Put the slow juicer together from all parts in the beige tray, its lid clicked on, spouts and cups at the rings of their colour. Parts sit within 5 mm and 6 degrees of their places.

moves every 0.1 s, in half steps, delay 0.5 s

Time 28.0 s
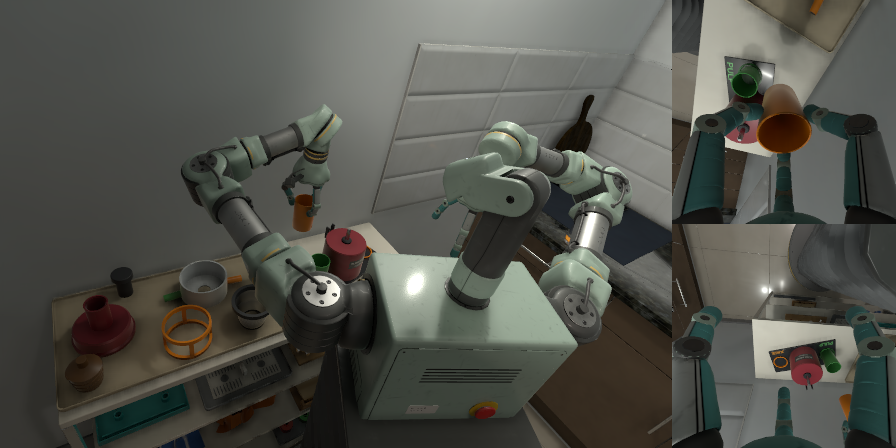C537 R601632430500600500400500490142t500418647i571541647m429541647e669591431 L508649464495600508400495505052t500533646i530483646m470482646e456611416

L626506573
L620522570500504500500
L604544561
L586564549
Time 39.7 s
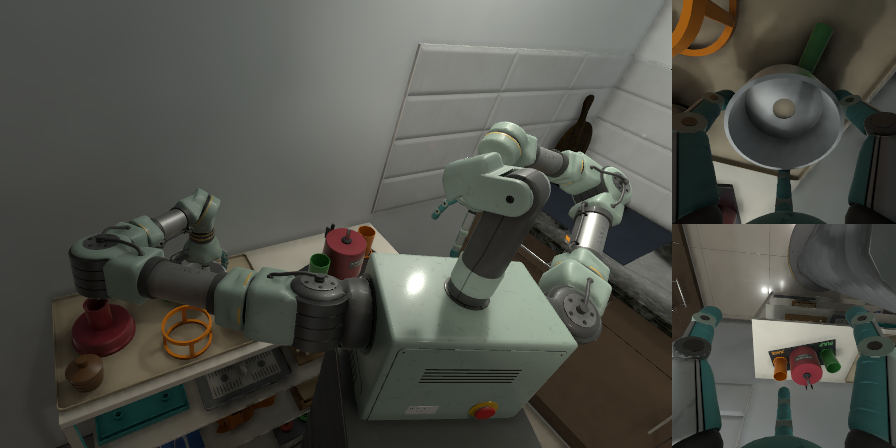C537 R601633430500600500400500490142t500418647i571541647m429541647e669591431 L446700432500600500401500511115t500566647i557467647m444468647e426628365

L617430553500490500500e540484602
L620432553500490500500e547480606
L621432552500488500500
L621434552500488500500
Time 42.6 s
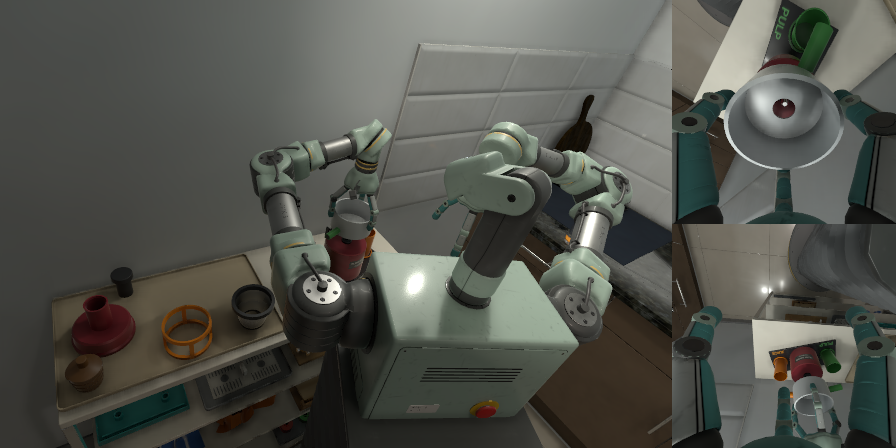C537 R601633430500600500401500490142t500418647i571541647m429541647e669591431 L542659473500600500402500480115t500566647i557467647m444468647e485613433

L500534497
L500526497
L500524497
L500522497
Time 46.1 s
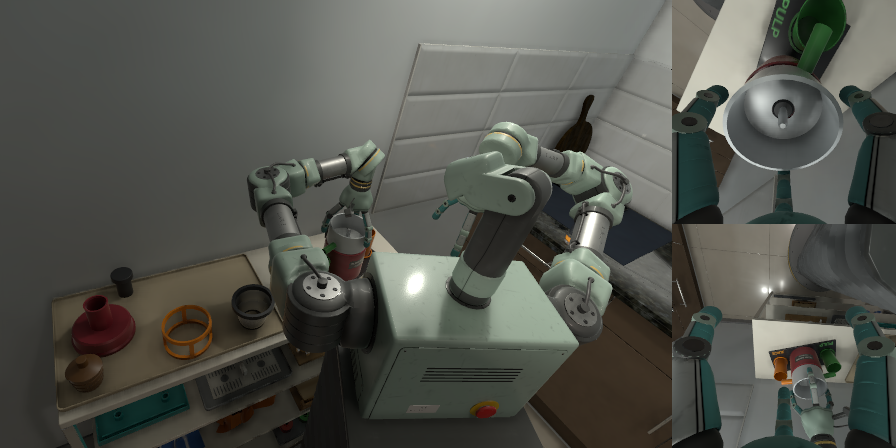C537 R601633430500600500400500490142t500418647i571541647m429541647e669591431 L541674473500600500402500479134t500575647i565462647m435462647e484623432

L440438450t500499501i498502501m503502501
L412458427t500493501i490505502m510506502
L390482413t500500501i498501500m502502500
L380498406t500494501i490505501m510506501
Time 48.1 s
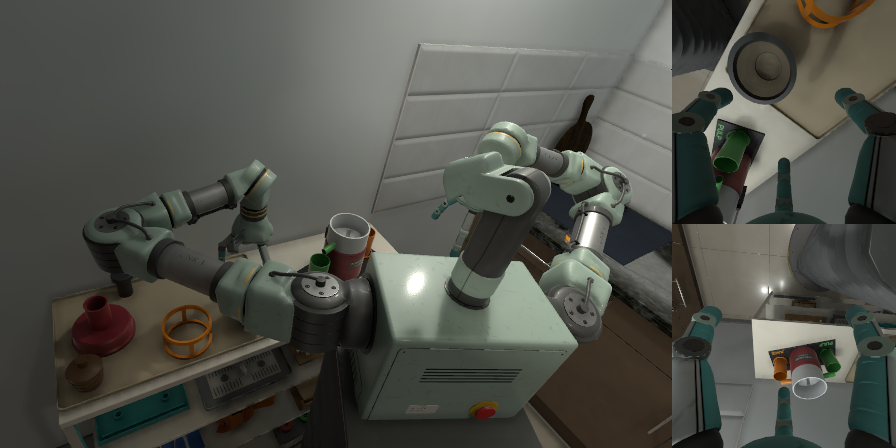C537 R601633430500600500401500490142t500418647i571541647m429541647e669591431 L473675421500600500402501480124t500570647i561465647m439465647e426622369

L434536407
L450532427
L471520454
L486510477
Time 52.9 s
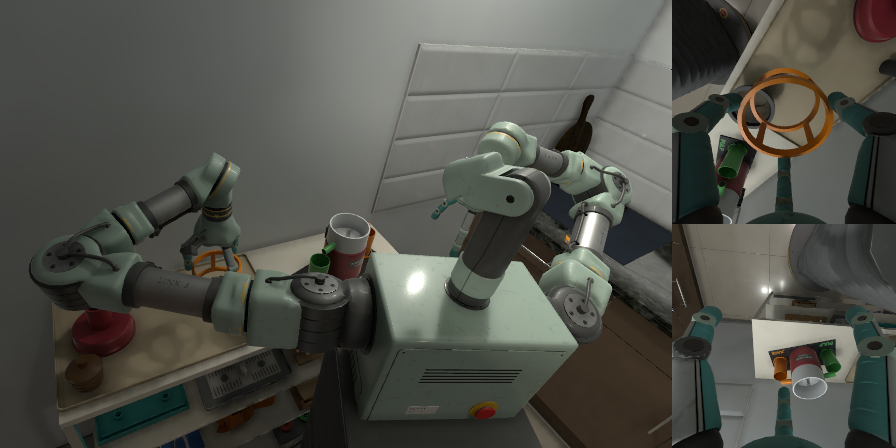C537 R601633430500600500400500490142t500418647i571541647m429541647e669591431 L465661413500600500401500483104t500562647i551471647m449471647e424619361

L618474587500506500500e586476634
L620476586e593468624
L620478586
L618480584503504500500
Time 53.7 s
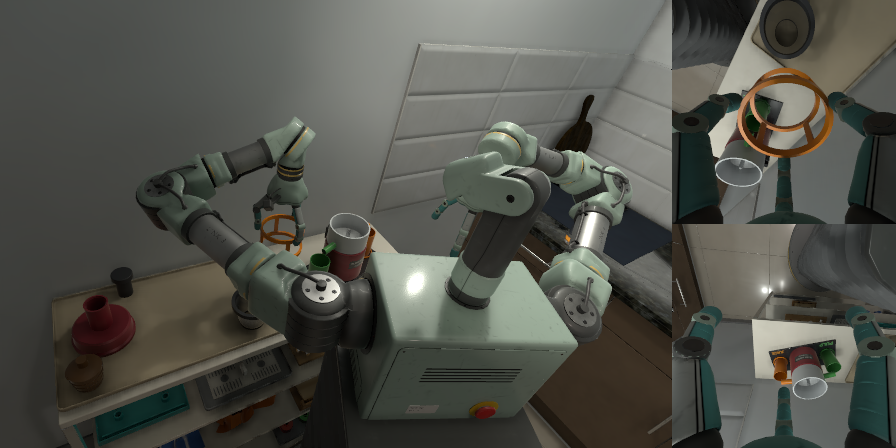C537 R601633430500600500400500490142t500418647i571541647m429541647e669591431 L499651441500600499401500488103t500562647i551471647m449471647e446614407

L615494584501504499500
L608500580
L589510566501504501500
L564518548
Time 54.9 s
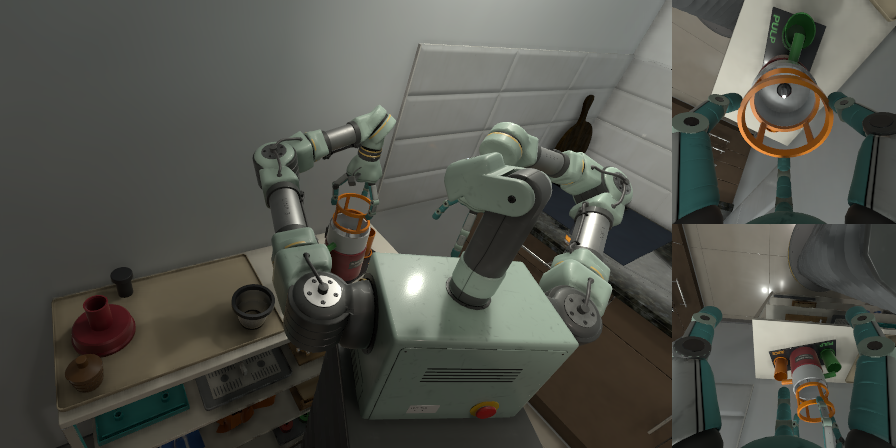C537 R601633430500600500401500490142t500418647i571541647m429541647e669591431 L542650473499600500400499493103t500562647i551471647m449470647e487608433

L498498496
L496498496
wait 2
Lt499489500i483508500m515508500
hold
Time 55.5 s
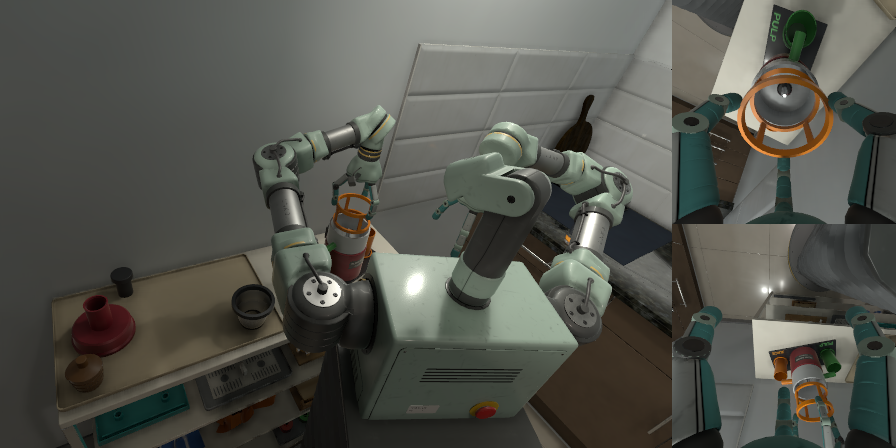C537 R601633430500600500400500490142t500418647i571541647m429541647e669591431 L542650474500600500400500493103t500562647i551471647m449470647e487609433

hold
L498500496
L498504496
L498508496
L499512499
L499512499
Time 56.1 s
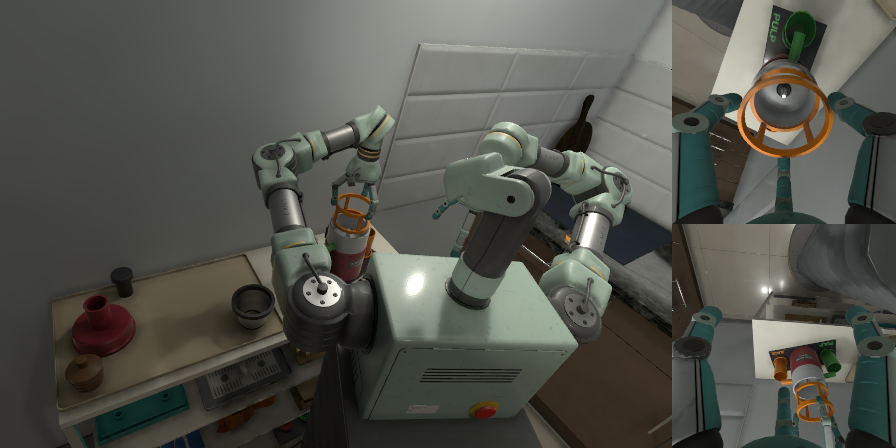C537 R601633430500600500400500490142t500418647i571541647m429541647e669591431 L541651473500600500400500493103t500561647i551470647m449470647e487609433

L499512499
L498512496
L498512496
L498512496
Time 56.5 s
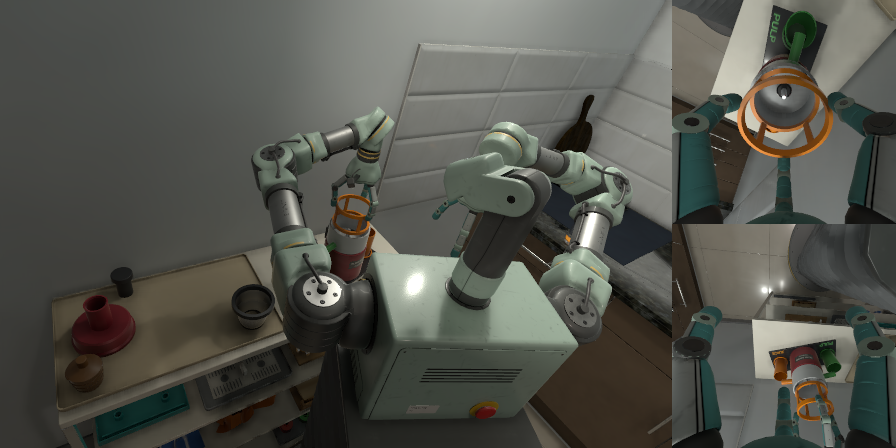C537 R601633430500600500400500490142t500418647i571541647m429541647e669591431 L541652473500600500400500493103t500561647i551470647m449470647e487610433

L500512497
L500512497
L500512497
L498512496
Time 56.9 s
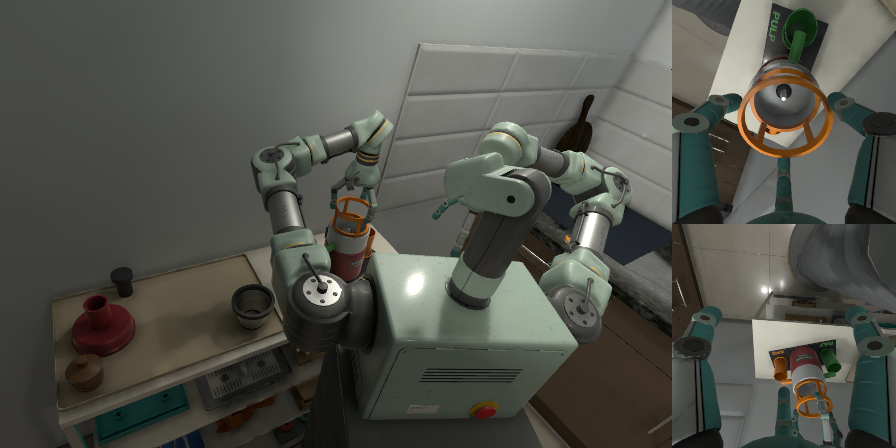C537 R601633430500600500400500490142t500418647i571541647m429541647e669591431 L541654473500600500400500493103t500561647i551470647m449470647e486612433

L497512497
L497514497
L499514499
L500512497t499489500i484509499m517508499
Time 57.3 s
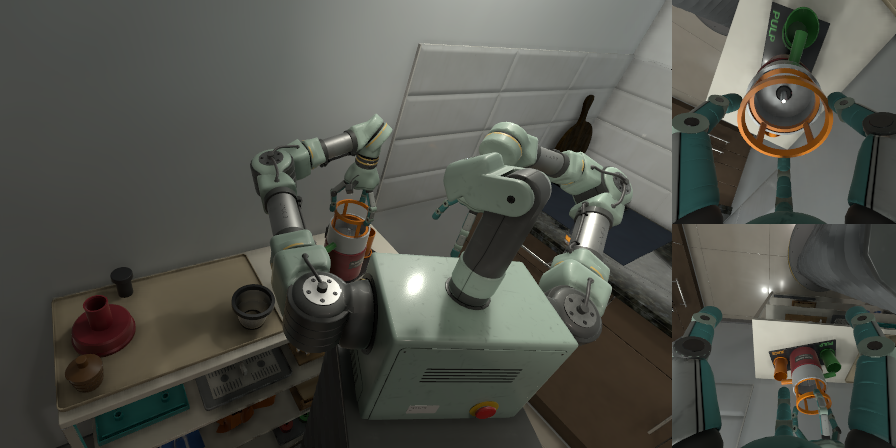C537 R601633430500600500400500490142t500418647i571541647m429541647e669591431 L541656473500600500400500493103t500561647i551470647m449470647e486613433

L500512497
L500512497
L500512497
L497512497
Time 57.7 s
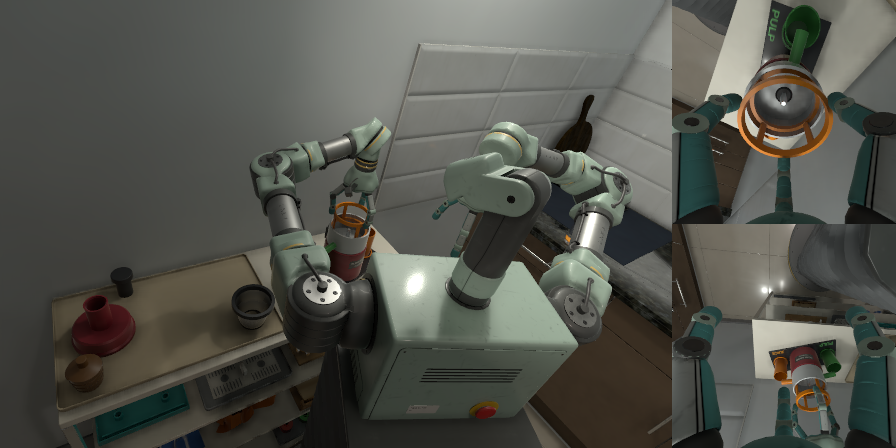C537 R601633430500600500401500490142t500418647i571541647m429541647e669591431 L541659473500600500400500493103t500561647i551470647m449470647e486615433

L497512497
L497512497
L500512497
L500512497
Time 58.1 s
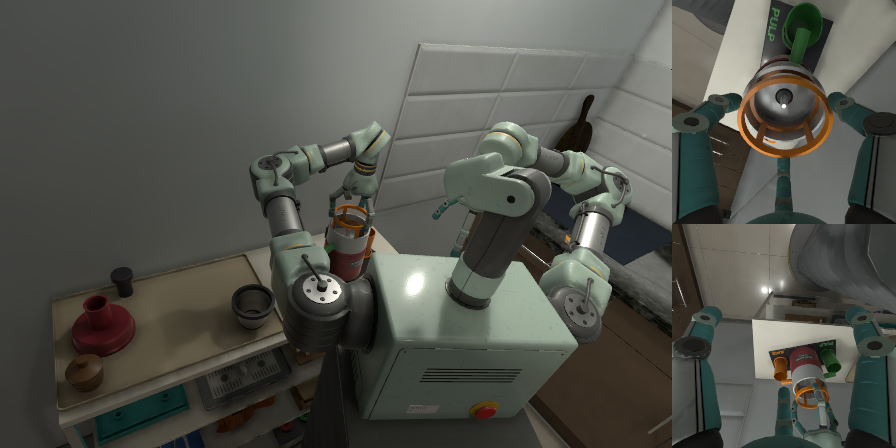C537 R601633430500600500400500490142t500418647i571541647m429541647e669591431 L541661473500600500400500493103t500561647i551470647m449470647e486617433

L500512497
L500512497
L500512497
L498510496
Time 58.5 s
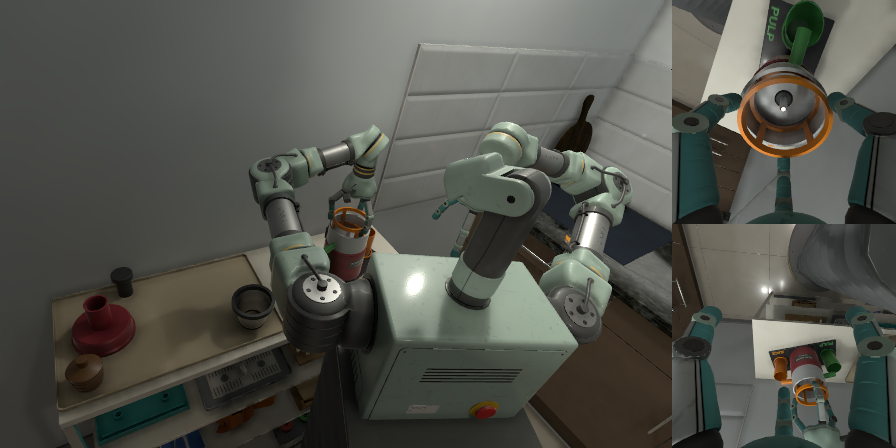C537 R601633430500600500400500490142t500418647i571541647m429541647e669591431 L541664473500600500400500493103t500561647i551470647m449470647e485618433

hold
hold
hold
Lt499492500i488506500m512506500
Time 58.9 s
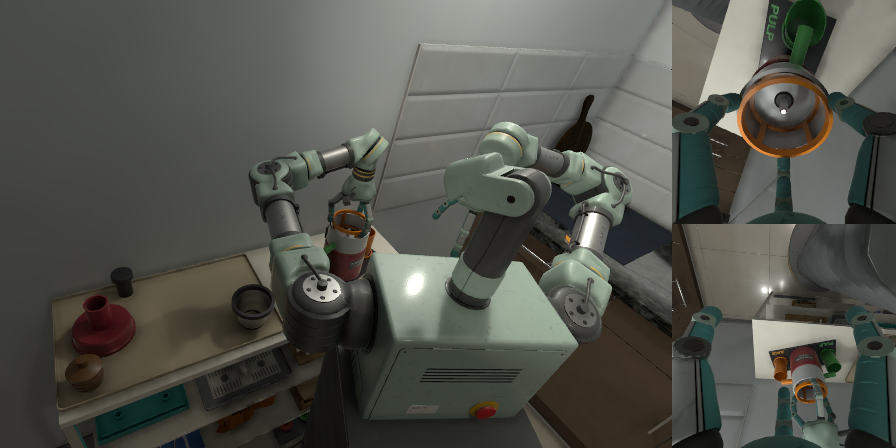C537 R601633430500600500400500490142t500418647i571541647m429541647e669591431 L541666473500600500400500493103t500561647i551470647m449470647e485620433

L499498499t500497500i496502500m504502500
Lt500501500i501500500m499500500
Lt500502500i502499500m498499500
L500498497t500503500i503498500m497498500
Lt500504500i503498500m497498500
Lt500506500i506496500m493496500
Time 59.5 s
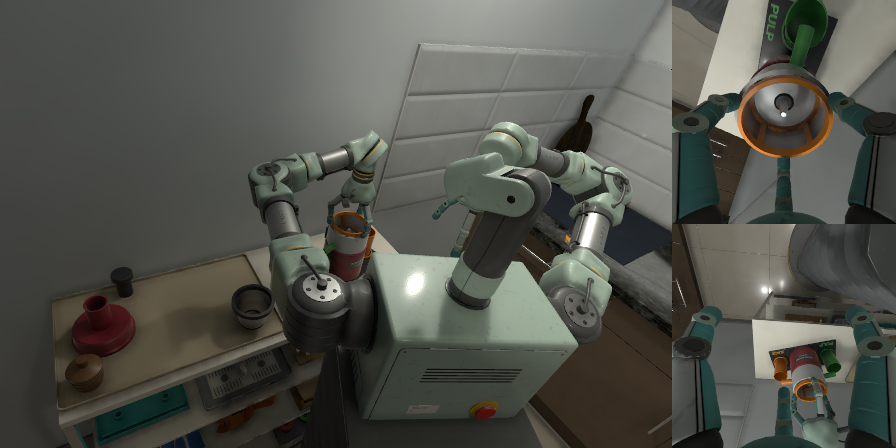C537 R601633430500600500400500490142t500418647i571541647m429541647e669591431 L541667473500600500400500493104t500562647i552470647m449470647e485621433

Li505497500
Lm496498500
hold
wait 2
Lt500499500
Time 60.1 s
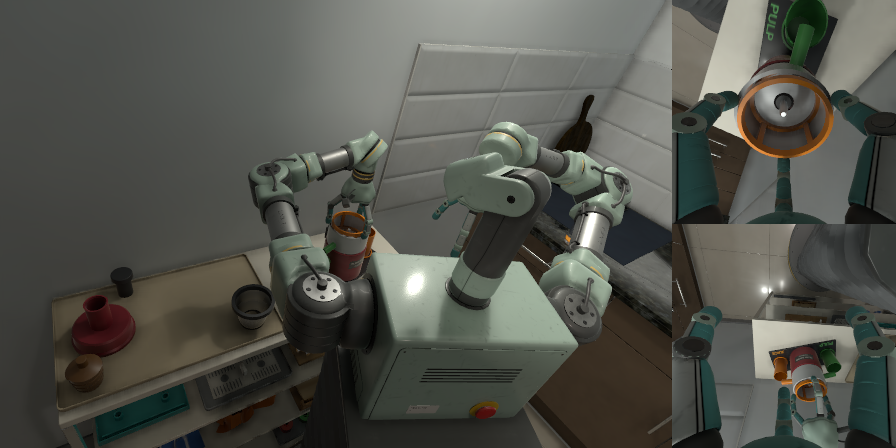C537 R601633430500600500400500490142t500418647i571541647m429541647e669591431 L541667473500600500400500493117t500568647i557467647m443467647e485621433

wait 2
L498474496
L493452490t500501500i501500500m499500500e497478500
L472436469
L447438443
L422456420
L407478403
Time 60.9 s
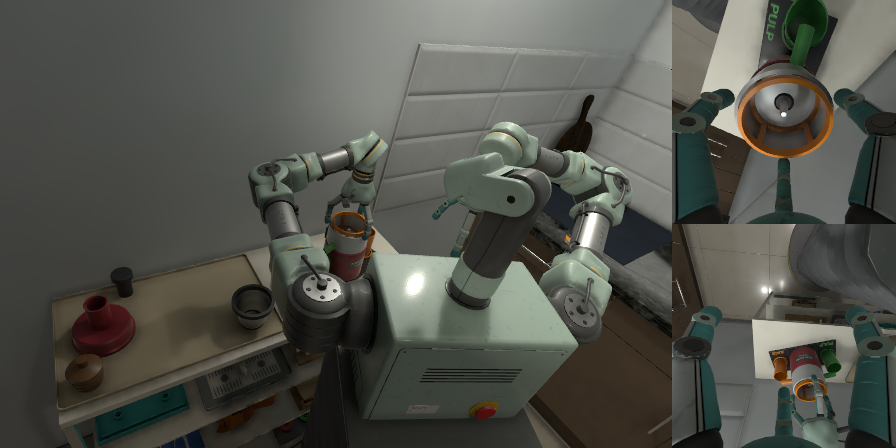C537 R601633430500600500400500490142t500418647i571541647m429541647e669591431 L541667473500600500400500493121t500569647i559466647m441465647e485621433

L399498397
L399512394
L399522394
L399526394
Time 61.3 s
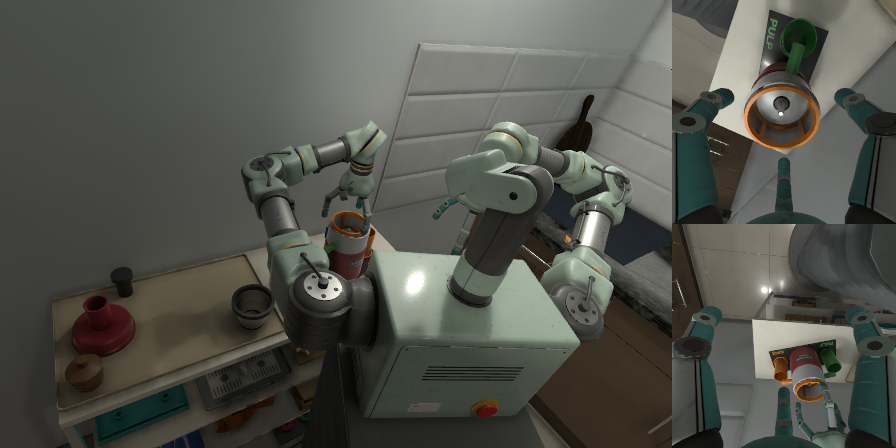C537 R601633430500600500400500490142t500418647i571541647m429541647e669590431 L535658467500600500400500493122t500570647i560466647m440465647e478616430

L399532394
L401534395
L402538397
L405542396
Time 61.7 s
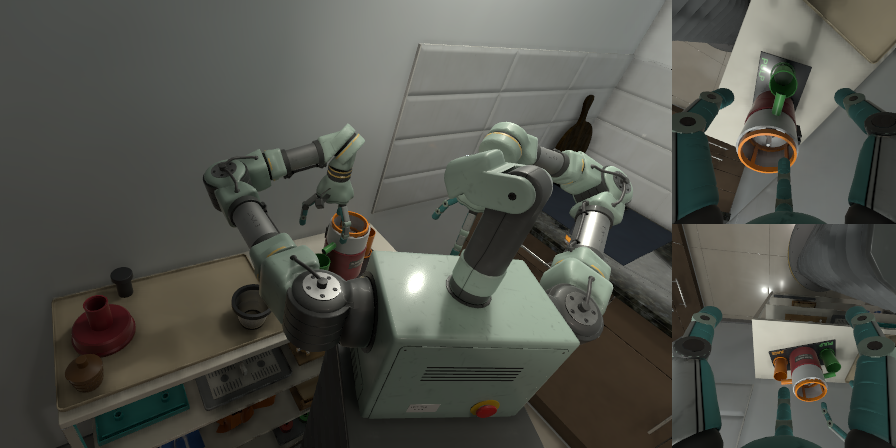C537 R601633430500600500401500490142t500418647i571541647m429541647e669590431 L521658453500600501400500493123t500570647i560466647m440465647e464618422

L407548398
L408556402
L416564409
L426572418
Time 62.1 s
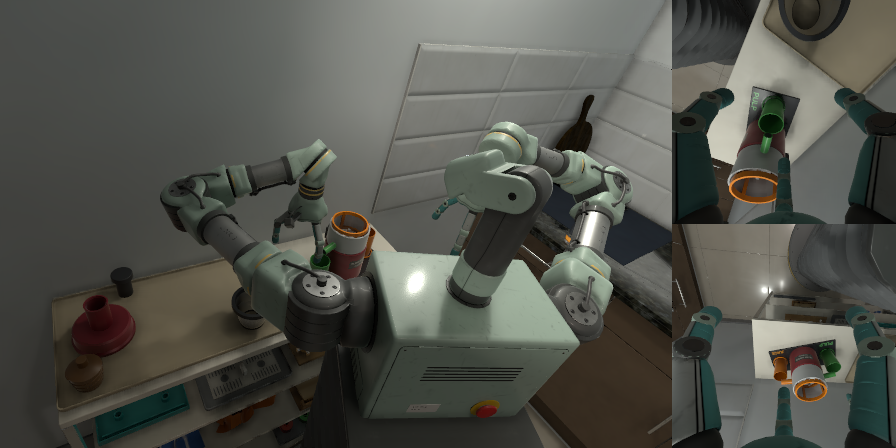C537 R601633430500600500400500490142t500418647i571541647m429541647e669590431 L506663437500600500400500493123t500570647i560466647m440465647e448623408

L445572439
L466564460
L484542479
L495522490
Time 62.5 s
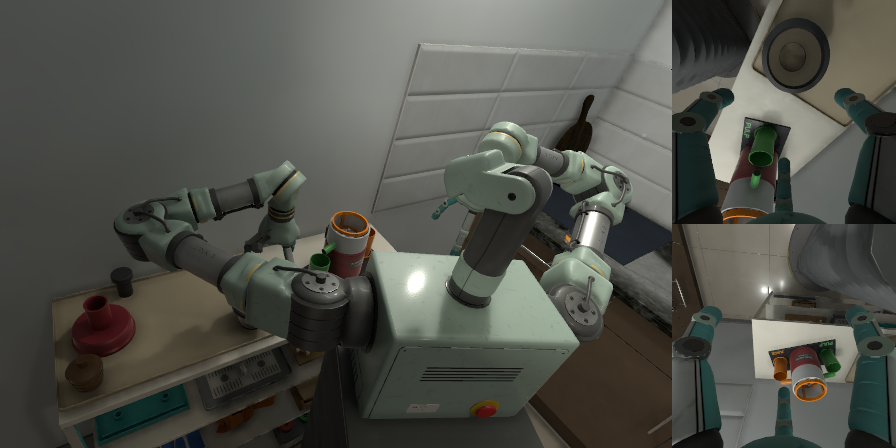C537 R601633430500600500401500490142t500418647i571541647m429541647e669590431 L491671422500600500400500493123t500570647i560466647m440465647e434627388

hold
hold
hold
hold
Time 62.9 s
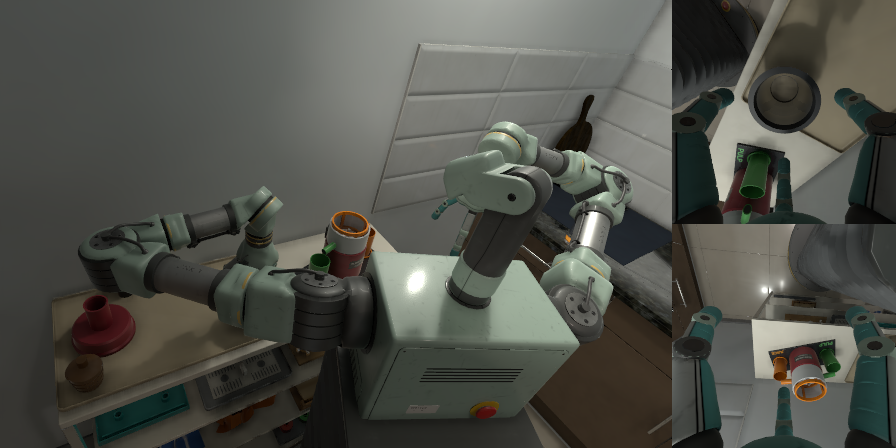C537 R601632430500600500400500490142t500418647i571541647m429541647e669590431 L482683413500600500400500493123t500570647i560466647m440465647e427629371

hold
hold
L503498500
hold
hold
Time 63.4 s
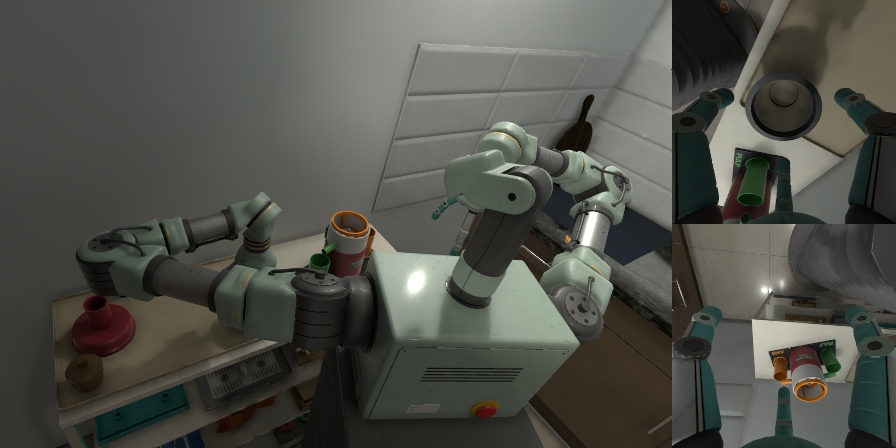C537 R601633430500600500401500490142t500418647i571541647m429541647e669590431 L482685412500600500400500493123t500570647i560466647m440465647e427630369

hold
L504514498
L503530497t500495500i497502500m503502500
L501544499t500494500i496502500m504502500
L501546499m504502500
L501532499i496502500m504502500
Lt500499500i496502500m504502500
Lt500499500i496502500m504502500
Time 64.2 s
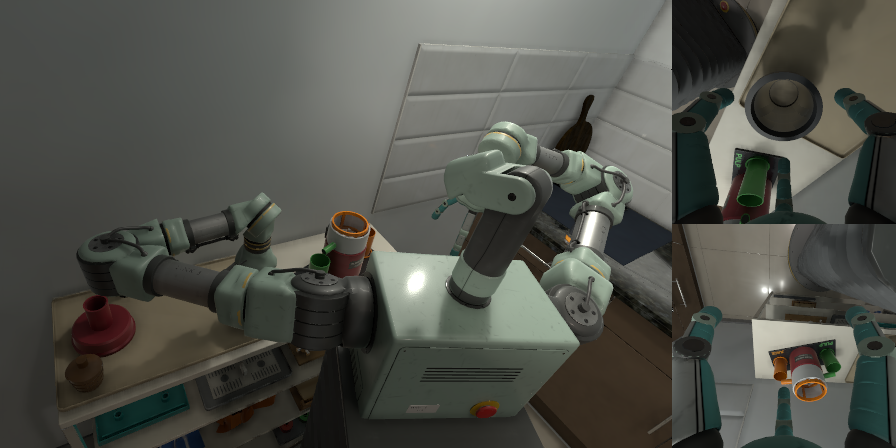C537 R601633430500600500400500490142t500418647i571541647m429541647e669590431 L482687412500600500400500493121t500569647i560466647m440466647e427631369

Lt500498500i496502500m504503500
Lt500497500i496502500m504503500
L501498499t500496500i496503500m504503500
Lt500496500i500501500m501500500
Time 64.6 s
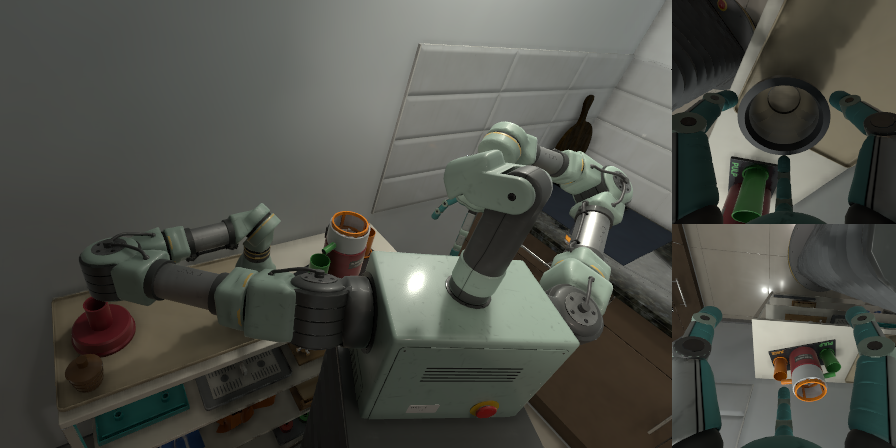C537 R601633430500600500400500490142t500418647i571541647m429541647e669590431 L482693412500600500400500493111t500564647i555468647m445468647e427633369

Lt500498500i496502500m505502500
Lt500494500i489506500m511506500
Lt500489501i483509500m516510500
Li483509500m516509500
hold
L501494499t500489500
L501474499
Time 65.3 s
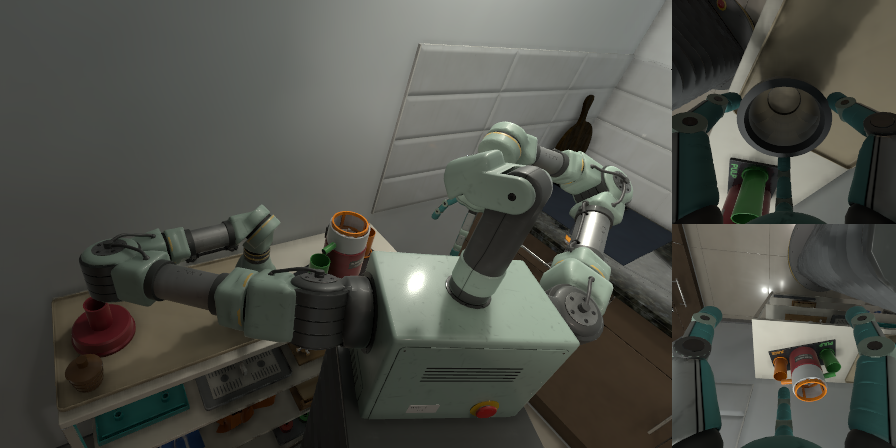C537 R601633430500600500400500490142t500418647i571541647m429541647e669590431 L482693412500600500400500493102t500561647i551471647m449472646e427634369

L506448503
L516416515500502500500
L530394530
L547386546
L561388561500502500500
L571396571500504500500
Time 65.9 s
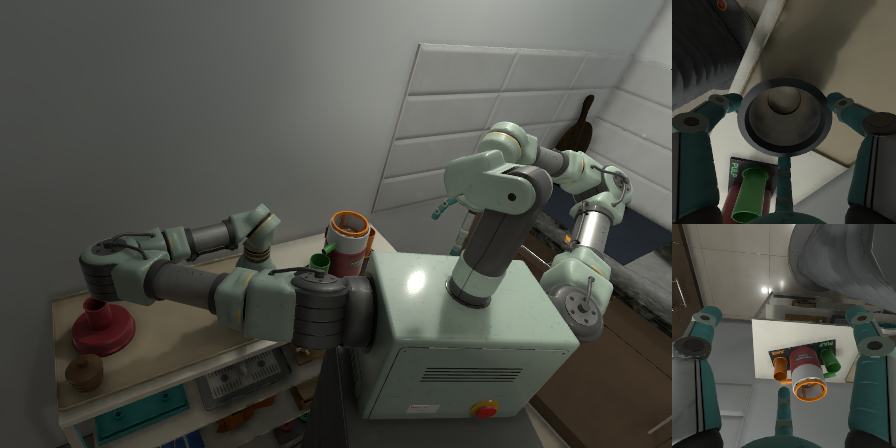C537 R601633430500600500400500490142t500418647i571541647m429541647e669590431 L482690412500600500400500493102t500560647i551471647m449472647e427633369

L577402579
L583410581
L587416583501502501500
L590420585
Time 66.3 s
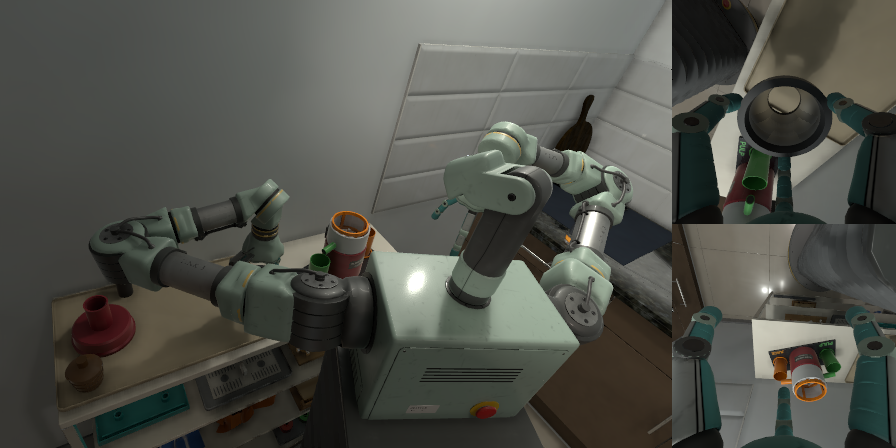C537 R601633430500600500400500490142t500418647i571541647m429541647e669590431 L488674419500600500400500494102t500560647i551471647m449472647e430628381

L591424587501504501500
L593428588
L594432589
L596434591501502499500
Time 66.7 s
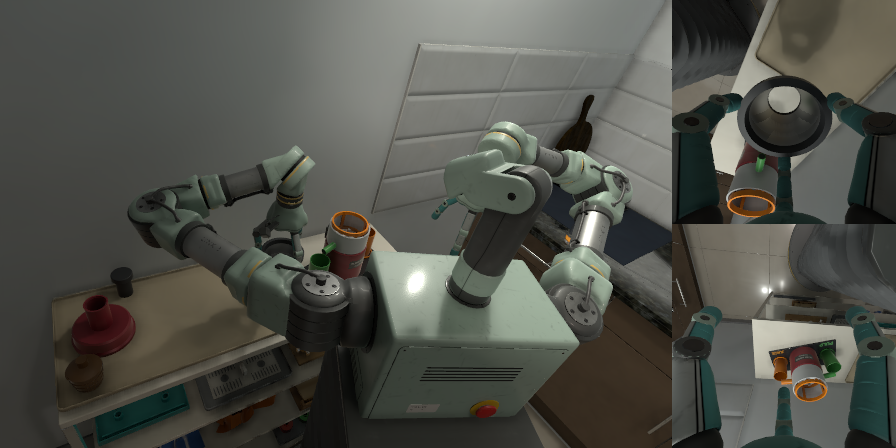C537 R601633430500600500400500490142t500418647i571541647m429541647e669590431 L500660432500600500400500495102t500560647i551471647m449472647e441622400

L596438591501504499500
L597444592
L597454592
L596472591503502500500
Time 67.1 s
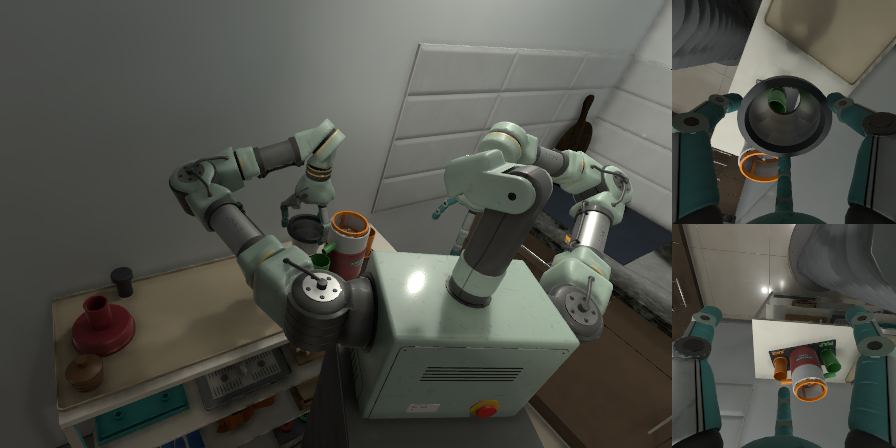C537 R601633430500600500400500490142t500418647i571541647m429541647e669590431 L512650444499600500400499497102t500560647i551471647m449472647e451615412

L588492584501502501500
L566516564
L541532541
L521530519
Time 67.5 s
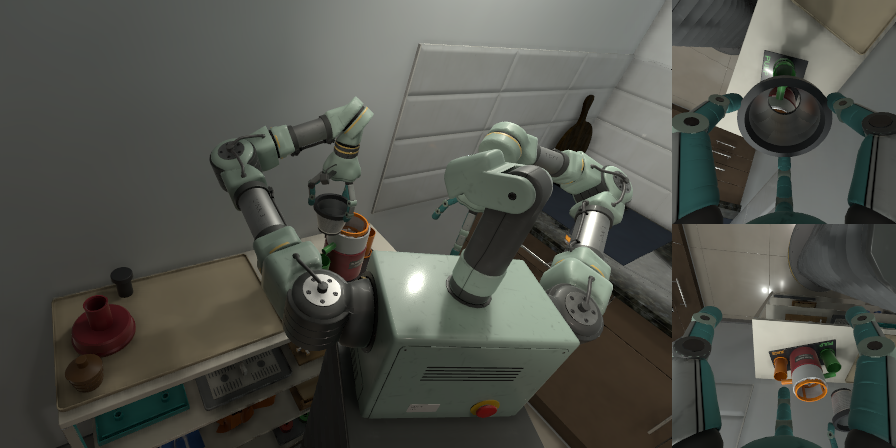C537 R601633430500600500400500490142t500418647i571541647m429541647e669590431 L529641461500600499400500499102t500560647i551471647m449472647e472604426

hold
hold
L497500497501500499500
hold
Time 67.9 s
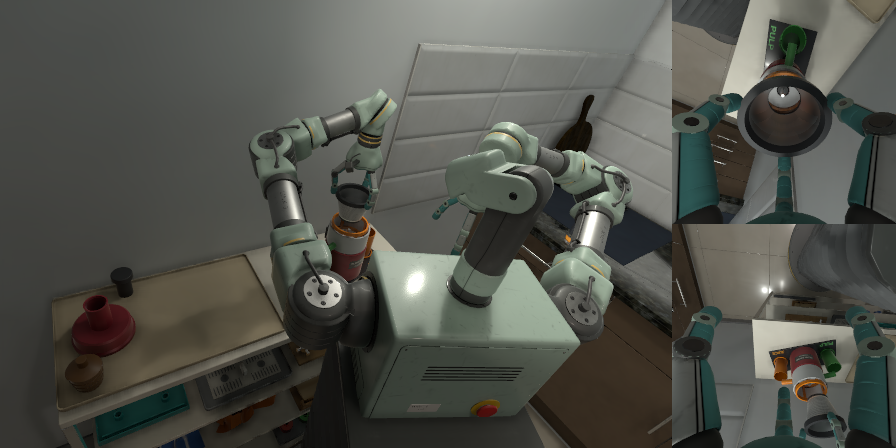C537 R601633430500600500400500490142t500418647i571541647m429541647e669590431 L541641472499600499400499499102t500560647i551471647m449472647e487602432

hold
L499516499
L499536499
L499556499m516507500
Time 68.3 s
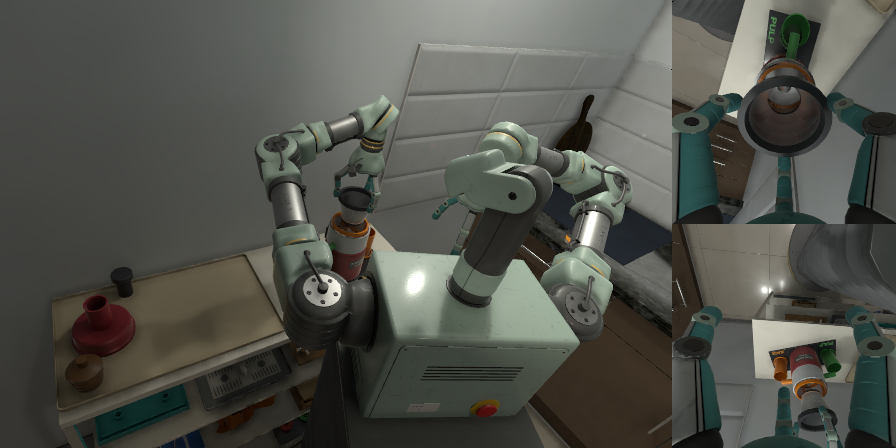C537 R601633430500600500401500490142t500418647i571541647m429541647e669590431 L542644473499600500400499500102t500560647i551471647m449472647e488604432

L497564497
L498566496
L498562496
L498550496
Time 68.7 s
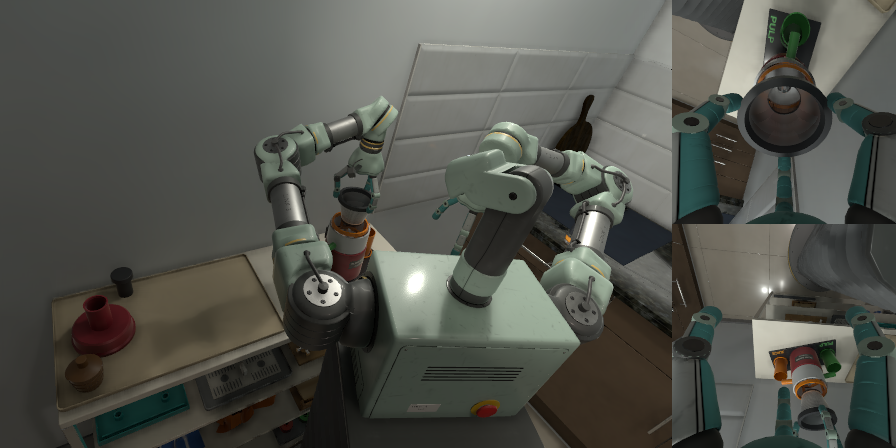C537 R601633430500600500400500490142t500418647i571541647m429541647e669590431 L542646474500600500400500500102t500560647i551471647m449472647e488606433

L500538497
L500528497
L500524497
L499516499
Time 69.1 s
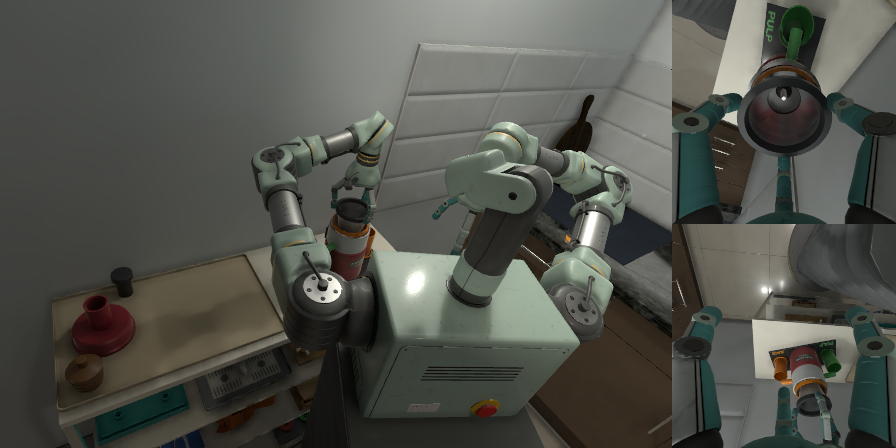C537 R601633430500600500400500490142t500418647i571541647m429541647e669590431 L542657474500600500400500500102t500560647i551471647m450471647e486613433

hold
hold
L498498496
hold
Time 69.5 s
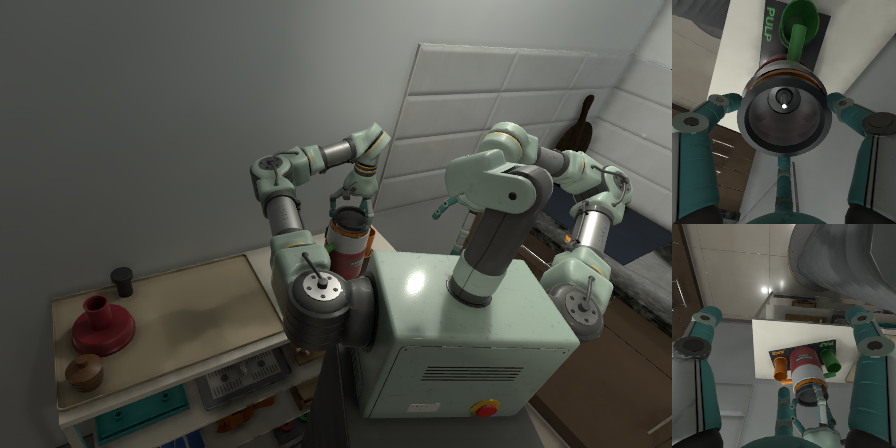C537 R601633430500600500400500490142t500418647i571541647m429541647e669590431 L542663474500600500400500500102t500560647i551471647m450471647e486617433

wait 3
Lt500495500i492504500m508504500
Lt500501500i500500501m500500501
Lt500501500i501499500m499499500
Lt500503500i502499500m498499500
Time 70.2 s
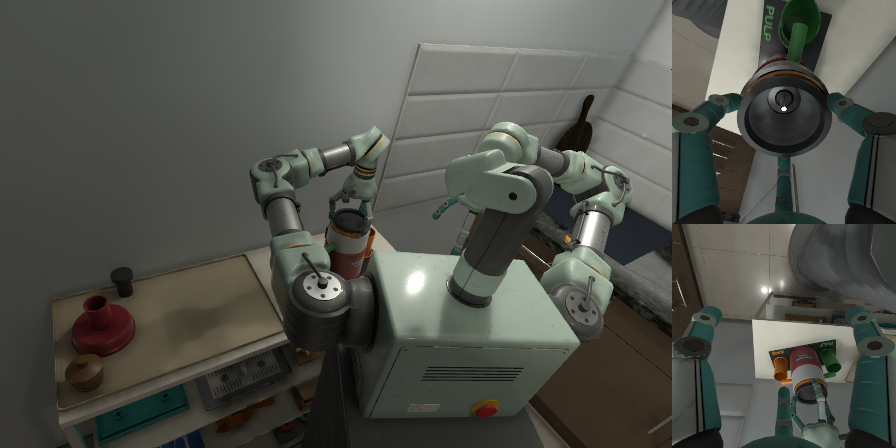C537 R601633430500600500400500490142t500418647i571541647m429541647e669590431 L542664474500600500400500500105t500562647i552470647m448470647e486618433

Lt500504500i503498500m497498500
Lt500507500i507496500m493496500
Li506497500
Lt500503500
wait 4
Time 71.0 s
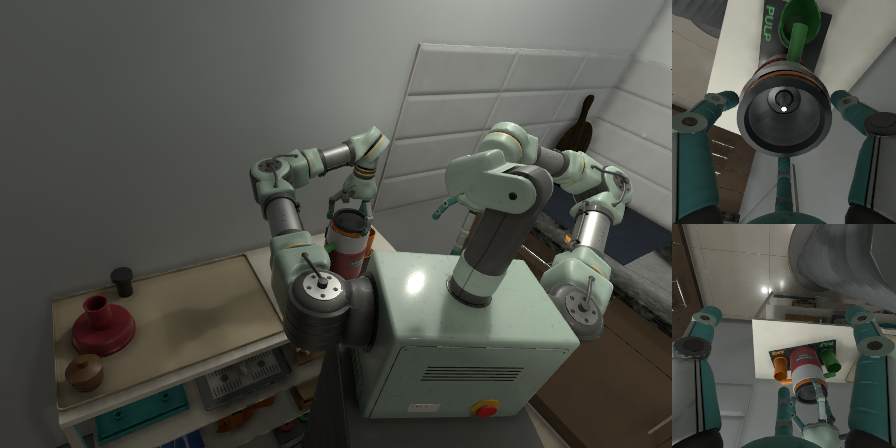C537 R601633430500600500400500490142t500418647i571541647m429541647e669590431 L542664474500600500400500500118t500568647i558467647m443467647e486618433

hold
hold
L497498497
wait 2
L494476495
L490456491t500495500i497502500m503501500
L468442473t500487500i490505500m509505500e470472489
L441444454i490505500m509505500
L414458434i490505500m509505500
L391474421t500496500i490506500m509506500
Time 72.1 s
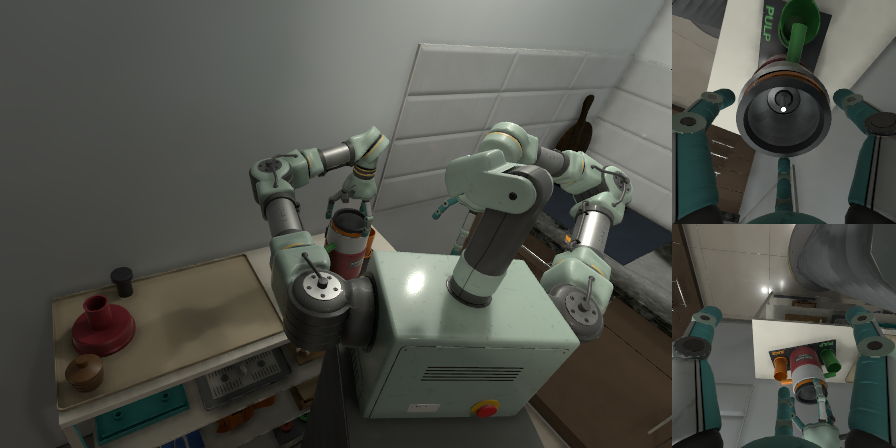C537 R601633430500600500400500490142t500418647i571541647m429541647e669590431 L541664474500600500400500500120t500568647i559466647m441466647e486618433

L379488413t500497500i490506500m509506500
L374498409t500496500i490506500m510506500
L374506409t500493500i490506500m510505500
L376512410t500492500i490506500m510506500
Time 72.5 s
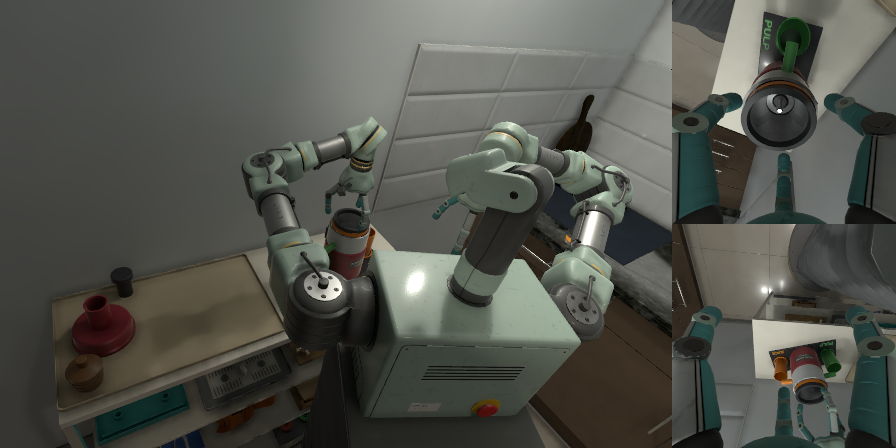C537 R601633430500600500401500490142t500418647i571541647m429541647e669590431 L536656470500600500400500500100t500557647i550471647m449470647e482615431

L376516410t500490500i489506500m511506500
L377516409t500488500i489506500m511506500
L377518409t500488500i489506500m511506500
L377520409t500487500i495503500m505503500
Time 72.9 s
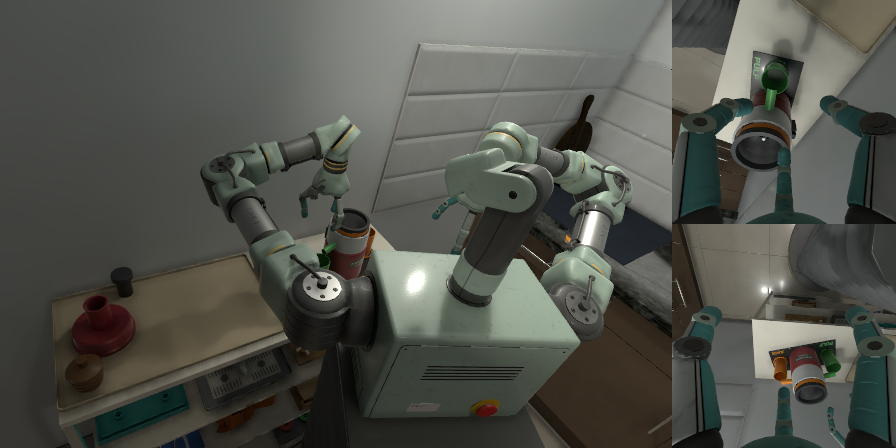C537 R601633430500600500401500490142t500418647i571541647m429541647e669590431 L515655455500600501400500500078t500552647i538478647m461477647e458615418

L377522409t500487500i495503500m505503500
L379522410t500497499i496503498m505503498
L380524409t500495498i490506497m511506497
L380524409t500498499i498501499m502501499
